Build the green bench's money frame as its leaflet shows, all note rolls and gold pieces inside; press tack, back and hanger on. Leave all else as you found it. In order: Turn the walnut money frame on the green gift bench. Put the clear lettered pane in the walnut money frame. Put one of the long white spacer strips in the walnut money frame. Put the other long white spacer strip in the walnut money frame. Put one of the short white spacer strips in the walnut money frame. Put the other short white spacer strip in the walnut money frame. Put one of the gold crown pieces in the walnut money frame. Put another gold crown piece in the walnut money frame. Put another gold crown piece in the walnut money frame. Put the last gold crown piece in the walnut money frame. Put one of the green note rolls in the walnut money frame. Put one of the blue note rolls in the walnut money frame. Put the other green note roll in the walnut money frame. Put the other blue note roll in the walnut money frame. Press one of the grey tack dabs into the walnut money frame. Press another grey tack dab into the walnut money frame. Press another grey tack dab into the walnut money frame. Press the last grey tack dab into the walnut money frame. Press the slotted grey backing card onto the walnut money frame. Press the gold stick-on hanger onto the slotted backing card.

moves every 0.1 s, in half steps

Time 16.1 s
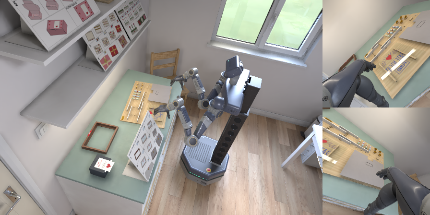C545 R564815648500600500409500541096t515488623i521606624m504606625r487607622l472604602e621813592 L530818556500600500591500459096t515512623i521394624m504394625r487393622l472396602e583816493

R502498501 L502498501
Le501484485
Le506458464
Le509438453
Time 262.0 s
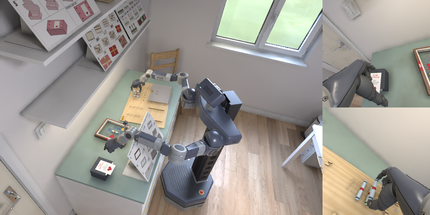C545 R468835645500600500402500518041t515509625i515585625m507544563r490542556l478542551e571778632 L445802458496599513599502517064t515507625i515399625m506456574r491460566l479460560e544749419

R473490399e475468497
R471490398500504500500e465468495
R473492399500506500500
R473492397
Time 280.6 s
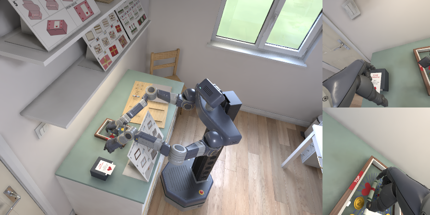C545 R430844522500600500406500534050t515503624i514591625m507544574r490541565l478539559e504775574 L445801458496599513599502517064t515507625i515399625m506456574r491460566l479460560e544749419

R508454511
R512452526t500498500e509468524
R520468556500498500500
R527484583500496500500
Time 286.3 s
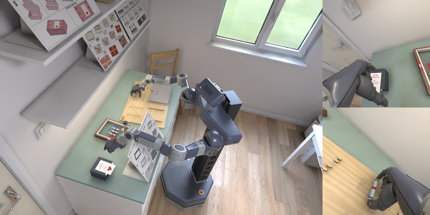C545 R468846641500600500401500515041t515509625i515585625m507544570r490540562l479539556e571781632 L445801458496599513599502517064t515507625i515399625m506456574r491460566l479460560e544749419

Rm500500497r500500497l500500498
Rm500500497r500500497l500500498
R503492499
R503484499m500500497r500501498l500501498
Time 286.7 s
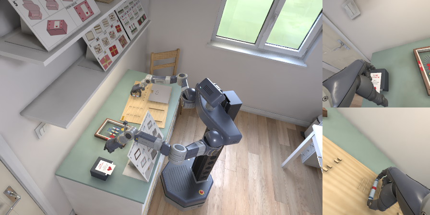C545 R468845641501600500401500515041t515509624i515585625m507544566r490540559l479540554e571781632 L445801458496599513599502517064t515507625i515399625m506456574r491460566l479460560e544749419

R501470498
R502458496
R497456483m500501498r499501499l500501498e496470500 Le498502504
R488466459500502500500e487468498
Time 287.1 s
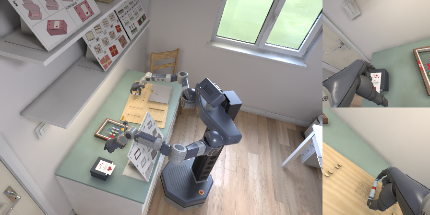C545 R467837639500600500401500516041t515509624i515585625m507544563r490541557l478541552e571776632 L445801458496599513599502517064t515507625i515399625m506456574r491460566l479460560e544749419

R481476432500504500500e478466496
R475484413500506500500t501512500r500501499e468464494
R470488404500506500500
R469488401500506500500
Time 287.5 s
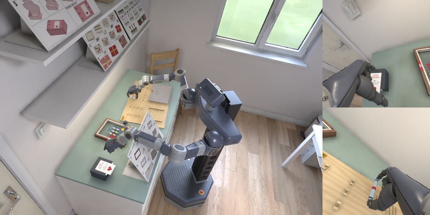C545 R461834620500600500402500520041t515509625i515585625m507545563r490542556l478541551e564769630 L445801458496599513599502517064t515507625i515399625m506456574r491460566l479460560e544749419

R472492400500506500500
R472492400499506502500e439480480
R470492400499506502500e432480475
R470494400500506500500e428488470
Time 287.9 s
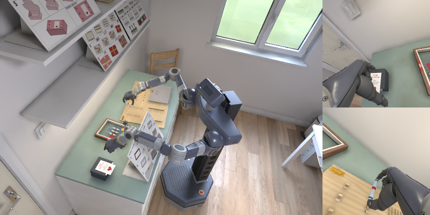C545 R454833598500600500403500524041t515509625i515585625m507545563r490542556l478541551e552765626 L445801458496599513599502517064t515507625i515399625m506456574r491460566l479460560e544749419

R470496400500506500500e424494464
R471498402500506500500e426500461
R471500402500506500500e426504456
R470502400500506500500e426504450
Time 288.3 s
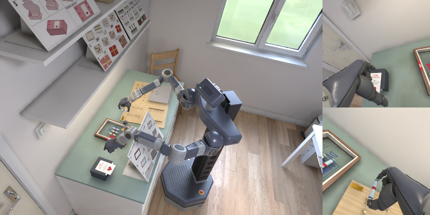C545 R447833576500600500404500528041t515509625i515585625m507545563r490542556l478541551e536764618 L445801458496599513599502517064t515507625i515399625m506456574r491460566l479460560e544749419

R470502400500506500500e424504440
R472502400500506500500e429508435
R473504403499504502500e433510431
R473506408499504502500
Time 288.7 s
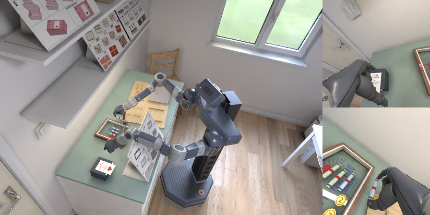C545 R440835555500600500405500532041t515509625i515585625m507545563r490542556l478541551e521765605 L445802458496599513599502517064t515507625i515399625m506456574r491460566l479460560e544749419

R478502421500504500500
R485500442502504501500
R491500467
R497500488
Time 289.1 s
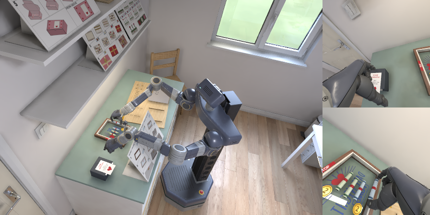C545 R436835544500600501406500534041t515509625i515585625m507545563r490542556l478541551e513767594 L445801458496599513599502517064t515507625i515399625m506456574r491460566l479460560e544749419

hold
hold
hold
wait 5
R504498502
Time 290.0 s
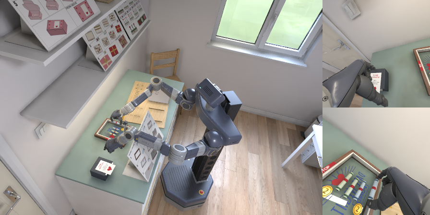C545 R436835544500600500406500534041t515509625i515585625m507545563r490542556l478541551e513767594 L445801458496599513599502517064t515507625i515399625m506456574r491460566l479460560e544749419

hold
hold
hold
R503512499
R503526499
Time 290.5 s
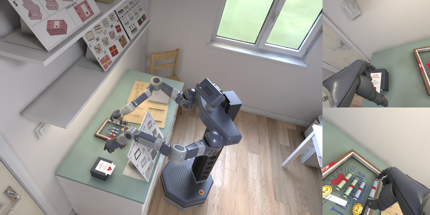C545 R437836544500600500406500534041t515509625i515585625m507545563r490542556l478541551e513768594 L445801458496599513599502517064t515507625i515399625m506456574r491460566l479460560e544749419

R503534499e494514493
R503536499
R503530499
R503522499
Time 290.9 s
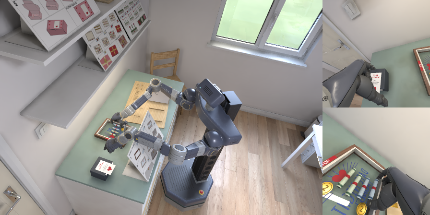C545 R437844544500600500406500534041t515509625i515585625m507545563r490542556l478541551e512771593 L445801458496599513599502517064t515507625i515399625m506456574r491460566l479460560e544749419

R503512499
Rt501509499i500491500r500501500
Rt500503500i500497500
Rt500499500i500501500r500499500
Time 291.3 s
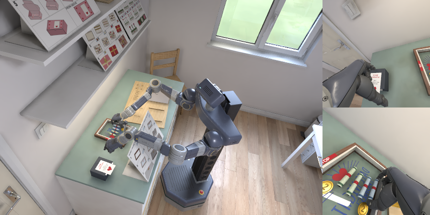C545 R437846544500600501406500534042t516508624i515585625m507545563r490543556l478541551e512772593 L445801458496599513599502517064t515507625i515399625m506456574r491460566l479460560e544749419

Rt500498500i501501500r500499500
Rt500500501
Rt500499500i500501500
Rt500498500i500503500
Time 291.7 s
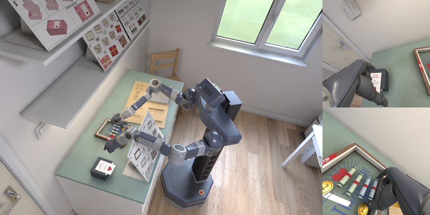C545 R437846544500600500406500534045t515506625i515587625m507545563r490542556l478541551e512772593 L445801458496599513599502517064t515507625i515399625m506456574r491460566l479460560e544749419

Rt500497500
Rt500499500i500502500m500499503r500499502l500499501
Rm500499507r500498503l501498505
Rm500498507r500499506l500499504
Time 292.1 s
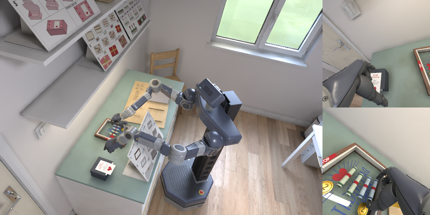C545 R437846544500600501406500534047t515505625i515589625m507544566r490541558l478540552e512772593 L445801458496599513599502517064t515507625i515399625m506456574r491460566l479460560e544749419

Rm500500506l500499503
Rm500500505r500500503l500500502
Rr500500502
Rr500500502l501500502
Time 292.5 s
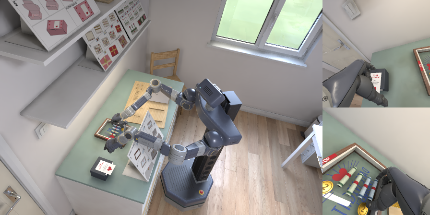C545 R437846544500600501406500534047t515505625i515589625m507543573r490540563l478539556e512772593 L445801458496599513599502517064t515507625i515399625m506456574r491460566l479460560e544749419

Rr500500502
Rr500500502l500500502
Rr500500502l500500502
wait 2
R502488501t500498499i500501500
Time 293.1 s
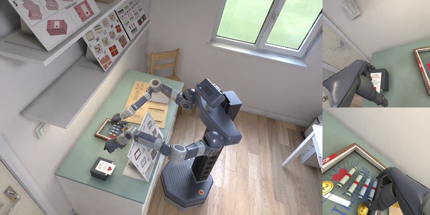C545 R437846544500600501406500534047t515505625i515589625m507543574r490540566l478539559e512772593 L445801458496599513599502517064t515507625i515399625m506456574r491460566l479460560e544749419

R503476499t500496499i500503500
R503466499t500497500
R503462499t500497500i500503500
R503464499498500499500e501482498
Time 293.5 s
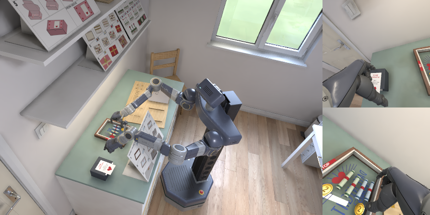C545 R437838544500600500406500534052t515501624i515593625m507543574r490540566l478539559e512770594 L445801458496599513599502517064t515507625i515399625m506456574r491460566l479460560e544749419

R503472499
R502486501
hold
hold
hold
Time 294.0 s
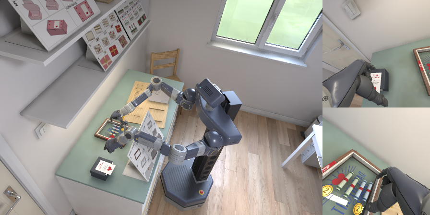C545 R437836544500600500406500534053t515501624i515593625m507543574r490540566l478539559e513767594 L445801458496599513599502517064t515507625i515399625m506456574r491460566l479460560e544749419

Ri500501500
Rt500497500i500504500
Rt500492500i500508500
Rt500489499i500510499
Rt500491499i500507499
Rt500495499i500504499
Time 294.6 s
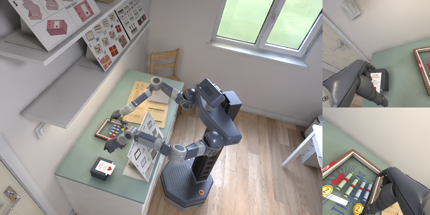C545 R437836544500600500406500534069t515490623i515604624m507543574r490540566l478539559e513767594 L445801458496599513599502517064t515507625i515399625m506456574r491460566l479460560e544749419

hold
hold
hold
R508498515502506501500t500501500i500499500
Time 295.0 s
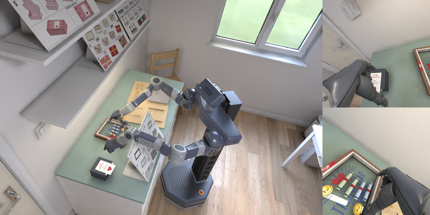C545 R437836544500600500406500534072t515488623i515606624m507543574r490540566l478539559e513768594 L445801458496599513599502517064t515507625i515399625m506456574r491460566l479460560e544749419

R512496535502510501500t500503501i500496501
R517496552500516500500t500503501
R522496566500520500500t500504501i500495501e524492533
R523496573499520502500t500504501i500497501e526490534
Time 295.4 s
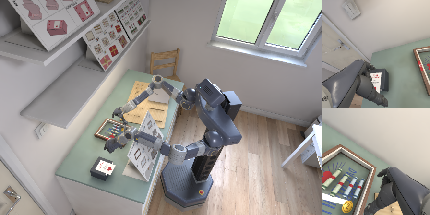C545 R440836555500600500411500545066t515491624i515601625m507543574r490540566l478539559e517766600 L445801458496599513599502517064t515507625i515399625m506456574r491460566l479460560e544749419

R525498574500520500500t500505501i500496501e527490532
R526498572502522501500i500495501
R524496571502522501500t500507501i500490501m500500498r500500497l501500498
R523496573500522500500t500503500i500497500m500500501r499500500l500500501
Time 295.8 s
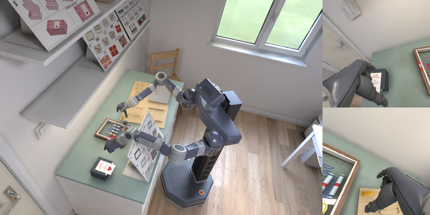C545 R445835571499600501419499559057t515497625i515594626m507543573r490540566l479539559e524764608 L445801458496599513599502517064t515507625i515399625m506456574r491460566l479460560e544749419

R523496573500522500500t500502499i500498499r500500501l500500501e527494526
R526496572502522501500t500501499i500500499e528492524
R526496572502522501500t500502499i500497498e527492522
R523498573500522500500t500504499i500497498
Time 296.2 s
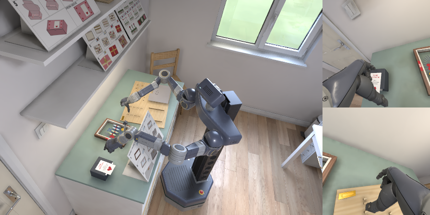C545 R450835587499600501430498571052t515500624i515591625m507543575r490540567l478539560e531763614 L445801458496599513599502517064t515507625i515399625m506456574r491460566l479460560e544749419

R523498573500520500500t500505498i500495495
R524500571502520501500t500506494
R524500571502522501500t500505500i500496500m500500499r500500499l501500499e524496516
R525500574502522501500t500499500i500499496l501500500e521494512
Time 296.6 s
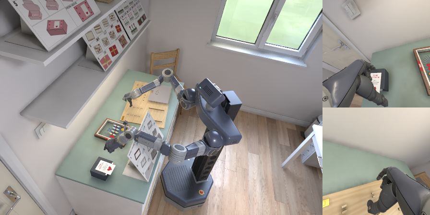C545 R455835604499600501442498582043t516507621i515586621m507543574r490540566l479539560e537763619 L445801458496599513599502517064t515507625i515399625m506456574r491460566l479460560e544749419

R525498574502522501500t500503496i500496492
R524500571500522500500t500504491
R524502571500522500500t499505491i500496493m500500501
R524502571502522501500t499503492i500497494e517504510
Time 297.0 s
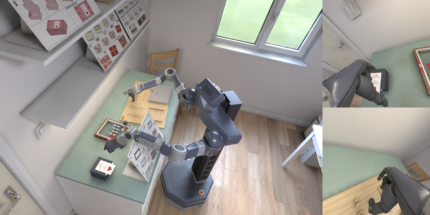C545 R459836620499600502457498590036t516511614i515581612m507543574r490540566l479539559e543763622 L445801458496599513599502517064t515507625i515399625m506456574r491460566l479460560e544749419

R524502571502520501500t500504493i500496495e516500508
R524504571501520498500t501504494i501497497e514502507
R526504572501522498500t501504496i501496499
R524504571502522501500t501505498i501496500
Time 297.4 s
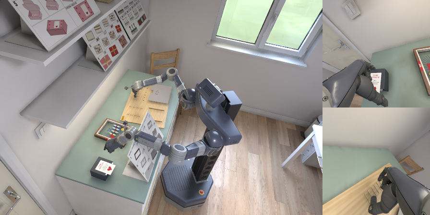C545 R464837636500600503472498596029t516516607i516576607m507543575r490540566l479539559e547764624 L445801458496599513599502517064t515507625i515399625m506456574r491460566l479460560e544749419

R523504573502522501500t500505499i500495500
R523504573502522501500t501505500i500496500
R524504571502522501500i500495500e499510502
R524504571502522501500t501502500e502508501
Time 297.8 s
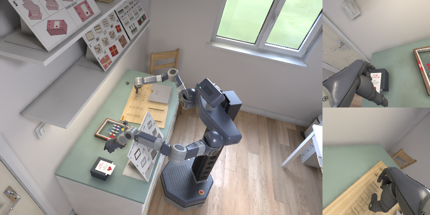C545 R469839652500600503489497599021t517522606i517571607m507543575r490540566l479539559e549767626 L445801458496599513599502517064t515507625i515399625m506456574r491460566l479460560e544749419

R524504571502520501500t501506500i501495500e497512501
R526506572500520500500t500503500e496516500
R525504569502520501500t500503500i500496500e492514498
R518502555502518501500t500502500
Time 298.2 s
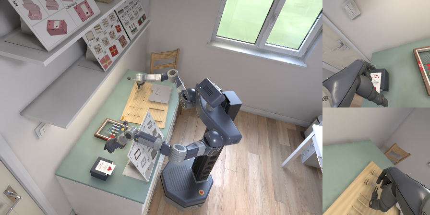C545 R474840669500600504504496600014t517526606i518566607m507543575r490540566l479539559e549769626 L445801458496599513599502517064t515507625i515399625m506456574r491460566l479460560e544749419

R513500539502512501500t500503500
R508500519500506500500t500503500
Rt500501499i500497499m500500499
Rt500501500i500499500
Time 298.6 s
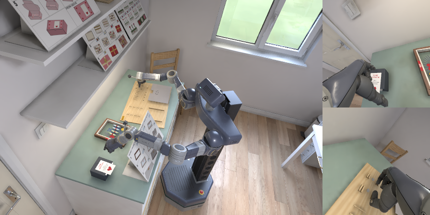C545 R476841674500600504510496599010t517529606i518564607m507543574r490540566l479539559e548771626 L445801458496599513599502517064t515507625i515399625m506456574r491460566l479460560e544749419

Rt500501500i500498500
Ri500501501
Rm499500501
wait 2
R501512498
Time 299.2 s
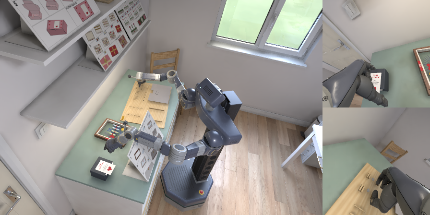C545 R476841674500600504510496599009t517530606i518564608m506543575r490540566l479539559e548771626 L445801458496599513599502517064t515507625i515399625m506456574r491460566l479460560e544749419

R499526497
R496534498
R498534499
R501530498502500501500
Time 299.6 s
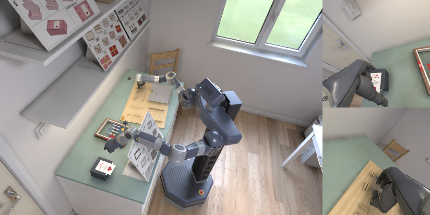C545 R475848674500600504510496599009t517530606i518564608m506543575r490540566l479539559e546775625 L445801458496599513599502517064t515507625i515399625m506456574r491460566l479460560e544749419

R501522498
R501512498
hold
hold
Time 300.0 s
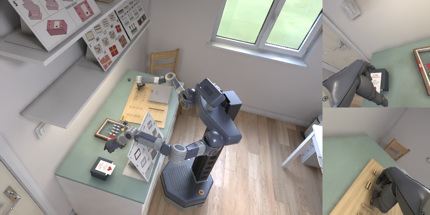C545 R475851674500600505510495599008t517530606i518564608m506543575r490540566l479539559e545777625 L445801458496599513599502517064t515507625i515399625m506456574r491460566l479460560e544749419

Rt500504501i500496500
Ri500495500
Ri500495500
Rt501502500i501495500
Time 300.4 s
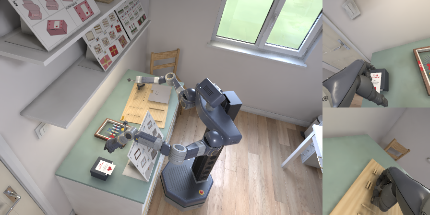C545 R474851674500600505510496599003t517534606i518559608m506543574r490540566l479539559e545778625 L445801458496599513599502517064t515507625i515399625m506456574r491460566l479460560e544749419

Rt501502500i501495500
Ri501495500
Ri500497500
R504502497t500500499i500498499m500500499
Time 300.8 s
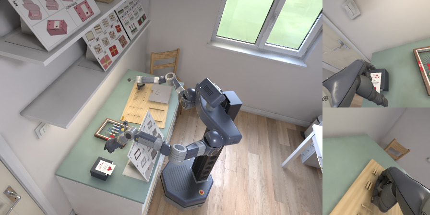C545 R475851674500600505510495599000t518534607i519556608m506543574r490540566l479539559e545777625 L445801458496599513599502517064t515507625i515399625m506456574r491460566l479460560e544749419

Rt500502498i500497498m501500497r500500497l500500497
hold
Rt500504498i500496498m500500497r500500497
Rt500504499m500500497r500500497l500500498
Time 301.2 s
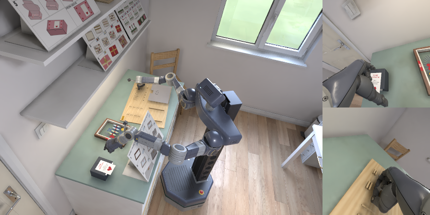C545 R475851674500600505510495599000t518534606i519556608m506543571r490540563l479539557e546777625 L445801458496599513599502517064t515507625i515399625m506456574r491460566l479460560e544749419

hold
R504498497i501496498m500500497r500500497l501501498
R504490497
R503480499m500500497r500501498l500501498
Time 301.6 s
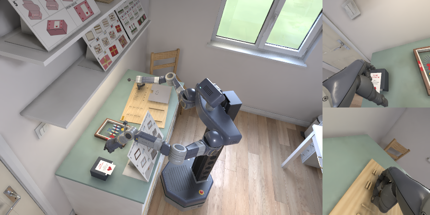C545 R475850674500600504510496599000t518534606i519556608m506543568r490540560l479540554e546777625 L445801458496599513599502517064t515507625i515399625m506456574r491460566l479460560e544749419

R501464498e496478498
R499454493500498500500t500503499i500497499m500501498
R491458476500488500500t500502499m500501500r499501500
R481470456500476500500m500500501l500500501
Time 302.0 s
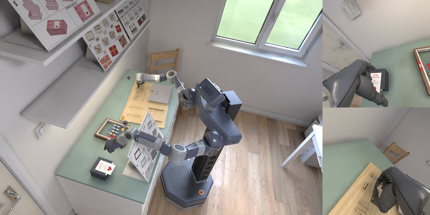C545 R473842670500600504504496600001t517534607i519556608m507544566r490541559l479541553e547772625 L445801458496599513599502517064t515507625i515399625m506456574r491460566l479460560e544749419

R472482442500470500500m500500502r500501501
R466490435500466500500r500500501
R466494431500464500500e499484497
R466492431500464500500
